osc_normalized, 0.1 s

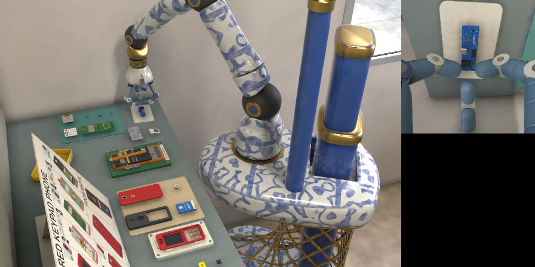R 485 -171 35, 1 1 -100, 100 -2 1, 19, tips 0 -17 132, 15 9 132, -15 9 132. Base. Camera -25 1240 1000, 17 -79 -59, -98 -21 0

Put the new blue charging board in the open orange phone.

[-0.001, -0.002, -0.003, 0.003, -0.004, -0.005, 0.73, 0.000, 0.000, 0.000, 0.000, 0.000, 0.000, 0.000, 0.000, 0.000, 0.000, 0.000, 0.000]
